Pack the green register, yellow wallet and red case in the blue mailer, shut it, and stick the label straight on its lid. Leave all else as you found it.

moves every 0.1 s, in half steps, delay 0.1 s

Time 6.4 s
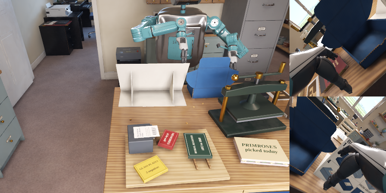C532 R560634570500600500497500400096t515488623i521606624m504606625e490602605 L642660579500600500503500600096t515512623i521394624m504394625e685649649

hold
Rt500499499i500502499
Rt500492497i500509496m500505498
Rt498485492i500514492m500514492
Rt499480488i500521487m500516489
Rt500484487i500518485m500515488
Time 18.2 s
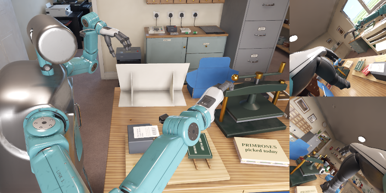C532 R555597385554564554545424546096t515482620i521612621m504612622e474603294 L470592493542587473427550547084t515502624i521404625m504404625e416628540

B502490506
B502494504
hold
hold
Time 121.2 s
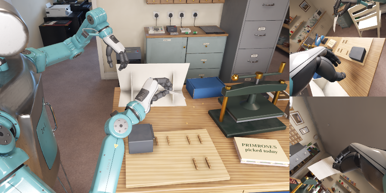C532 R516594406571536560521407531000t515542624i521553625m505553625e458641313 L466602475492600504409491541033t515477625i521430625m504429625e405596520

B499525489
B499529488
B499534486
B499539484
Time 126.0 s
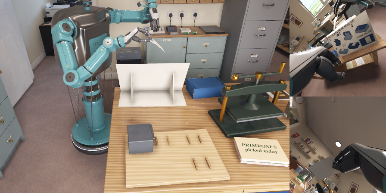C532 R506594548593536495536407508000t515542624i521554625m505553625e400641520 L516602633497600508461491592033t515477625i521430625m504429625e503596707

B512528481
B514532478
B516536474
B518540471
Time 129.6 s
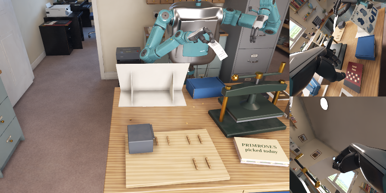C532 R589594532549536420527407475000t515542624i521553625m504554625e506641604 L665602571505600508554491584033t515477625i521430625m504429625e719596624

B502505497
hold
hold
hold
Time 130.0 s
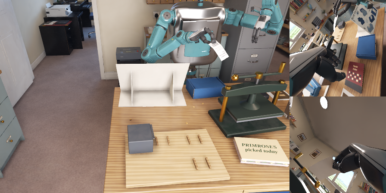C532 R590594531548536420527407474000t515542624i521553625m504554625e508641604 L666602570505600507555491583033t515477625i521430625m504429625e721596622

hold
hold
B498500500
Rt500508497 B488500501
B473500502
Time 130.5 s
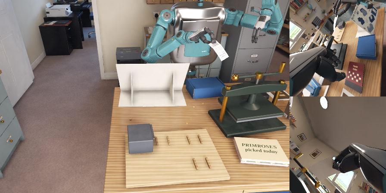C532 R590594531548536420527407474000t515542624i521553625m504554625e508641604 L666602570505600507555491583033t515477625i521430625m504429625e721596622

B458499504
B450499505
B449499504
B456500503
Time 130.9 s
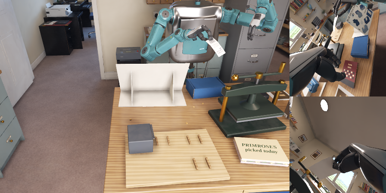C532 R590594547548536420527407475000t515542624i521553625m504554625e506641619 L665602587505600507554491584033t515477625i521430625m504429625e719596639

B469500503
B486500502
hold
hold
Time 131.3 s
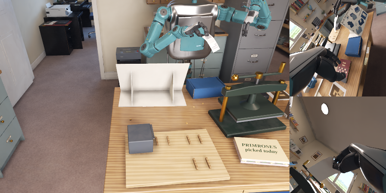C532 R589593562549536421527407475000t515542624i521553625m504554625e505641633 L664602602505600507553492584033t515477625i521430625m504429625e718596655

hold
hold
hold
hold
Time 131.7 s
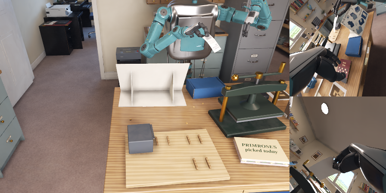C532 R589594561549536421527407475000t515542624i521553625m504554625e505641632 L664602601505600507553491584033t515477625i521430625m504429625e718596654

hold
hold
R501512502501504502500 L490510492
R505530504504512502500 L479524480502502499500
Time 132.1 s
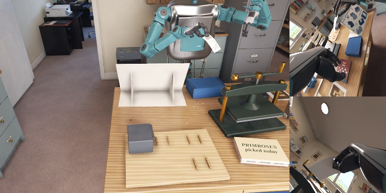C532 R589594561549536421527407475000t515542624i521553625m504554625e505641632 L664602601505600507553491584033t515477625i521430625m504429625e718596654

R512554506504520502500 L463542465503502498500
R516572509505526504500 L451556454503502498500
R516584509508532504500 L443566447503504498500
R516586509509534506500e575552570 L440566445503504498500
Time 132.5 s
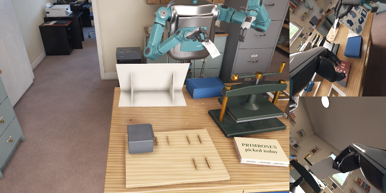C532 R591604562538539416526409469000t515542624i521553625m504554625e514650639 L657610594506599510554489583033t515477625i521430625m504429625e713600648

R517588510509532506500e555534554 L441568446503504498500
R516588509507532507500t500509496i500494497e534520535 L440568445502504496500
R516588509507532507500e524510517 L440568445502502496500
R516584509506532505500t500510496i500493497e522502504 L440566445503502498500
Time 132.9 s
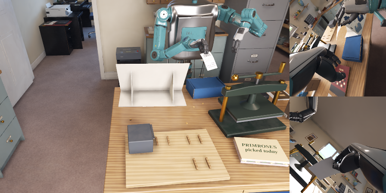C532 R593623564515546413520412457000t515542624i521553625m504554625e526658651 L645625583509599513557485581033t515477625i521430625m504429625e702606638

R515578507506532505500t500512495m501497498e532504507 L442566445503504498500
R513570505506528505500i499492497m501496498 L442566445
R511552505505520504500 L445564448501504497500
R505532504504512502500 L451558454501504497500
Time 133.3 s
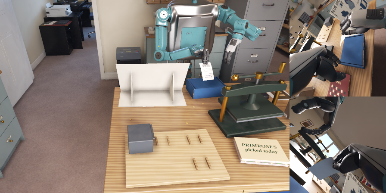C532 R595640565494550414513415450000t515542623i522553625m504554625e533659653 L632638571511598515558481579033t515477625i521430625m504429625e689610631

R501516502t500507497i499495498m500498499 L463542465502502499500
L477526477
L490510490
hold
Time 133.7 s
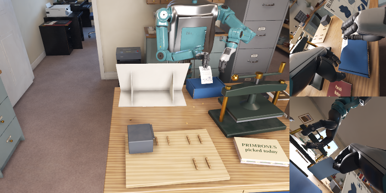C532 R596645566489551415511416448000t515542623i521553625m504554625e536660655 L624648564512598517559479578033t515477625i521430625m504429625e679612626

hold
hold
hold
R501512497499504498500 L498502497
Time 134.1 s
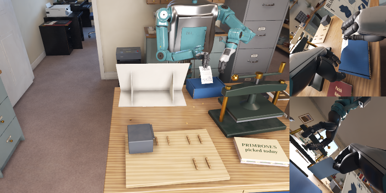C532 R596645566489551415511416448000t515542623i521553625m504554625e536660655 L624648564512598516559479578033t515477625i521430625m504429625e679612626

R502526496499506498500 L494504495
R503534498501506497500 L487506492
R501534502 L481508494
R498530511500500500500 L474510494
